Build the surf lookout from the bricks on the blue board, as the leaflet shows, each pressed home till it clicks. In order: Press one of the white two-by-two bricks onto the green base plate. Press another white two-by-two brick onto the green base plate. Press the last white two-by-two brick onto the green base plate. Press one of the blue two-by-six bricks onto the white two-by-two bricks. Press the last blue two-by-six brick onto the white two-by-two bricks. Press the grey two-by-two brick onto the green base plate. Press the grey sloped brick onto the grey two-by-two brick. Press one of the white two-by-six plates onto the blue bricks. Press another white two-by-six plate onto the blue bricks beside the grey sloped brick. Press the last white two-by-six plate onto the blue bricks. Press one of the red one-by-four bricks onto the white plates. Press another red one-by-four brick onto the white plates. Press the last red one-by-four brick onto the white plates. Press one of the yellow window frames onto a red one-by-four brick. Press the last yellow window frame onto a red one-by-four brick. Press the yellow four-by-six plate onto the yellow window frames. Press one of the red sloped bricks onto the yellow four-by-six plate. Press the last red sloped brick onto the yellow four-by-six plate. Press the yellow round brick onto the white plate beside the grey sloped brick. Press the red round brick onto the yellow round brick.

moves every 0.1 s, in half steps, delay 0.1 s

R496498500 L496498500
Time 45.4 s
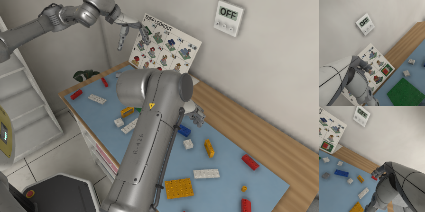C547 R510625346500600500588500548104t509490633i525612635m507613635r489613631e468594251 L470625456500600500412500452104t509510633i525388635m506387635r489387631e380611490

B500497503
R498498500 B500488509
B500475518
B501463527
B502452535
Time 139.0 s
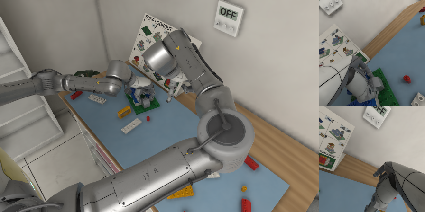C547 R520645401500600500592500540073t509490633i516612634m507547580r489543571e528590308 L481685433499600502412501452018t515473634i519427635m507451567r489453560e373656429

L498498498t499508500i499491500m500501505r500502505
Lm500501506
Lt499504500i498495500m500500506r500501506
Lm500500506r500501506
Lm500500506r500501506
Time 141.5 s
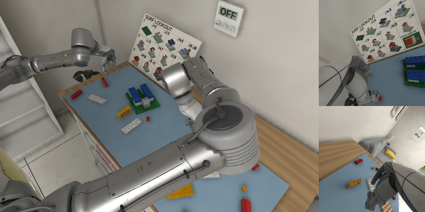C547 R534663366500600500571500430011t516530622i518569623m507547580r489543571e528583304 L437662465500600500457500410028t514480634i516418635m507453580r489456571e343644436

R515532457500540500500i500502500m500500501e504510496
R515532457500540500500e506516494
R515536455500540502500
R517536457500540502500
R515536457500540500500
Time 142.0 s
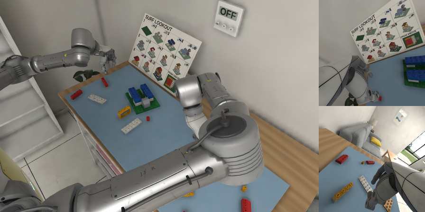C547 R538672355500600500541500409011t516531622i518571623m507547580r489543571e530588301 L437662464500600500457500410028t514480634i516418635m507453580r489456571e343644436

R515536457500538500500
R515536457500538500500
R515534459500538500500 L498498498
R513530465500534500500
R508526473500524500500
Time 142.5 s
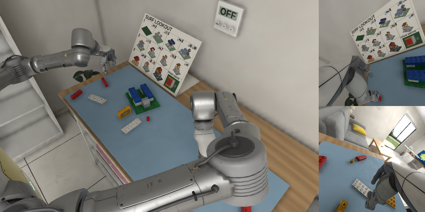C547 R542681345500600500508500400011t516531622i518571623m507547580r489543571e533595295 L437662464500600500457500410028t514480634i516418635m507453580r489456571e343644436

R505520482500514500500
R501510492500506500500
hold
R498498498
hold
hold
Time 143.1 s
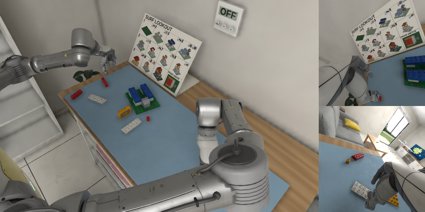C547 R543684343500600500502500400011t516531622i518571623m507547580r489543571e534597294 L437662464500600500457500410028t514480634i516418635m507453580r489456571e343644436

Lt499505501i499494501
Lt497515502i499486502
Lt496523501i500476500
Lt497523498i501478498
Lt498516497i501485497
Lt499508498
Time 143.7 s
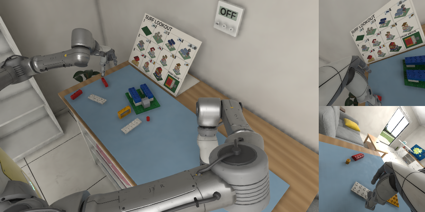C547 R543684343500600500502500400011t516531622i518571623m507547580r489543571e534597294 L437662464500600500457500410066t509505634i516392635m507453580r489456571e343644436

hold
Li500499500
hold
hold
R498518500
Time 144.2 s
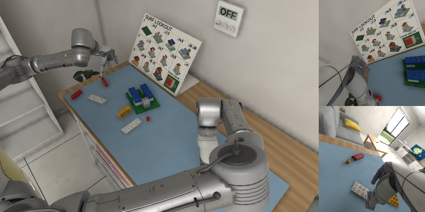C547 R543684343500600500502500400011t516531622i518571623m507547580r489543571e534597294 L437662464500600500457500410074t509510633i516388634m507453580r489456571e343644436

R496538500
R496546498
R498536498
R498518498
R498504498
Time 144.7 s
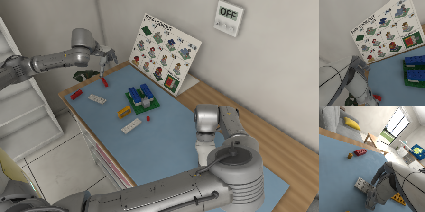C547 R542693343500600500502500400011t516531622i518571623m507547580r489543571e534602296 L437662464500600500457500410074t509510633i516388634m507453580r489456571e343644436

hold
Rt501503500i500497500
Rt501505500i500495500
hold
Rt500501500i500499500
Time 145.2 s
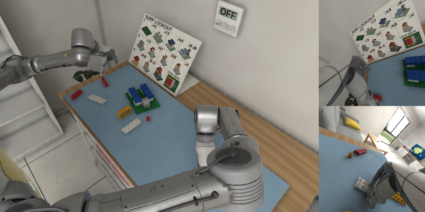C547 R542693343500600500502500400006t517535622i518567624m507547580r489543571e534602296 L437662464500600500457500410074t509510633i516388634m507453580r489456571e343644436

Rt501505498i501495498m500500499r500500499
Rt501509497i502491496m500500496r500500497
Rt501512496i502488495
Rt501508498i501492497m500500496r500500497
Rt500505499i500495498m500500497r500500497 L493502491t501496501i500503501
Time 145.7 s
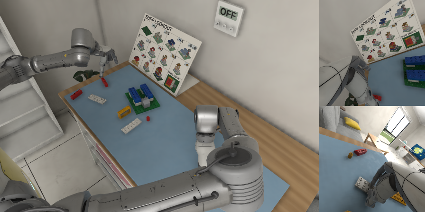C547 R542693343500600500502500400005t517535622i518566624m507547576r489543568e534602296 L437662464500600500457500410074t509510633i516388634m507453580r489456571e343644436

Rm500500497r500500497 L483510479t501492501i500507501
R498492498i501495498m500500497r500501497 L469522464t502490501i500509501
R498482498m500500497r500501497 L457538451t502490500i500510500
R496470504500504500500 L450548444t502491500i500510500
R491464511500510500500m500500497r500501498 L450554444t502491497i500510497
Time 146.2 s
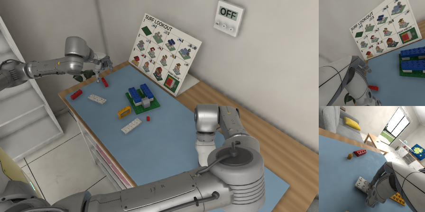C547 R542690343500600500501500400005t517536622i518566624m507547572r489544563e534601295 L429670455500600500457500410053t511496634i516402636m507453580r489456571e333650432

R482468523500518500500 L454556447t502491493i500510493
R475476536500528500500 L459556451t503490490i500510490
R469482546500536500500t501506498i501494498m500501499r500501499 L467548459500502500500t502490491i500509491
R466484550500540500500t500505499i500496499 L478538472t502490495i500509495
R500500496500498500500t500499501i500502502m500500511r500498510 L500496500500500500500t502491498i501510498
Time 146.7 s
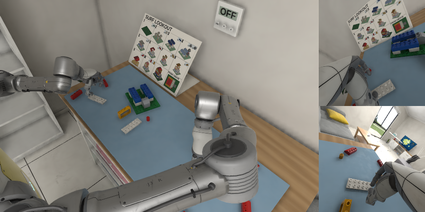C547 R536684353500600500475500403000t518542621i519560621m507548569r489546561e532602302 L419683444500600501456501410028t515480623i517419624m507453580r489456571e322657425

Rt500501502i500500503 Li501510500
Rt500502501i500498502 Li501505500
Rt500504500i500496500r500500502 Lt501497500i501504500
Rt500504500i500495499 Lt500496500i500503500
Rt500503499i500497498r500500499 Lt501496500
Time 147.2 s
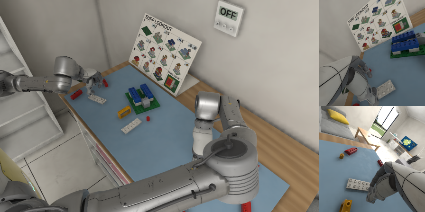C547 R538685350500600500483500401000t519544622i519558624m507547580r489543571e532601300 L421681446500600500457500410016t516473622i518429624m507453580r489456571e324656426

Rt500505498i501494497m500500498r500500498 Lt500498499i500502499
R500494496500504500500t500502498i501497498 L496504494t500499500i500501500
R500486496500510500500t499495500i500504500m500500499r500501500 L493510491t500498500i500502500
R500484498500520500500t498488500i499511500m500500502r500500501 L491516489t500495499i500504499m500500498r500500499
R500488498500530500500t498488501i498512501 L491514491t500499500i500499500m499500500r500500501
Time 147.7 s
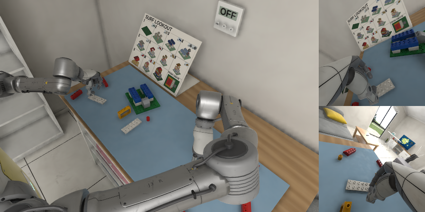C547 R538683350500600500476500403000t518540622i519562623m507547579r489544570e533601299 L419683444500600500457500410010t517469622i518431624m507453580r489456571e322657425

R502494496500536500500r500500501 L494510494i500499500m500500501
R502494496502538500500 Lm500500501r500500501
R502492496502538500500
R502492494500538500500t500499500
R502494494500540500500 L498498498
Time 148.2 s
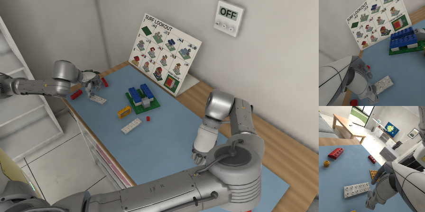C547 R539681349500600500445500416010t517532622i518570624m507547580r489544571e534603296 L419684444500600500457500410011t516469622i518430624m507453580r489456572e321658424

R500494496500540500500
R502496496502540500500
R502498496502538500500
R502500494500538500500
R500500496500540500500
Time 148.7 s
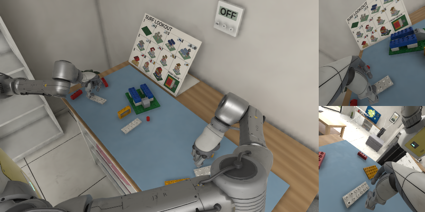C547 R539681349501600500420500440011t516531622i518570624m507547580r489544571e535606291 L419684444500600500457500410011t516469622i518430624m507453580r489456572e321658424

R500500496502540500500
R502500496502538500500
R502500496502538502500
R502500496500540502500
R502500494500540500500e506500472
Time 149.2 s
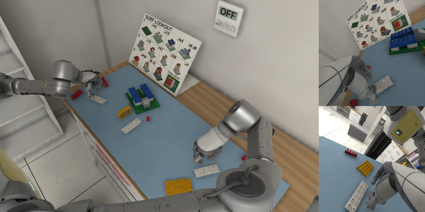C547 R540681348500600499404500473011t516531622i518570624m507547580r489544571e537608283 L419684444500600500457500410011t516469622i518430624m507453580r489456572e321658424

R500500496502538500500
R500500496502538500500
R500500496502540500500
R502500496502540500500
R502500496500538500500
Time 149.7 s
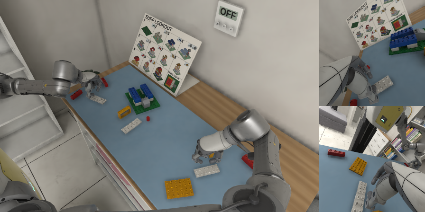C547 R541682348500600500400500508011t516531622i518570624m507547580r489544571e538607274 L419684444500600500457500410011t516469622i518430624m507453580r489456572e321658424

R502500496500538500500
R502500496502540500500
R500498496502540500500
R500498494502540500500
R500500496502538500500
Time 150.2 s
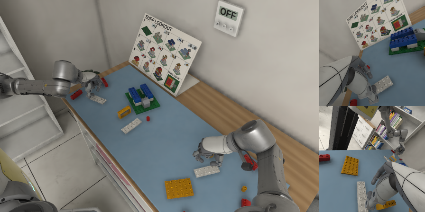C547 R542682347500600499409500542011t516531622i518570624m507547580r489544571e538606264 L419684444500600500457500410011t516469622i518430624m507453580r489456572e321658424

R502500496502538500500
R502500496500540500500
R500500496500540500500
R500500496502538500500
R502500496502538498500
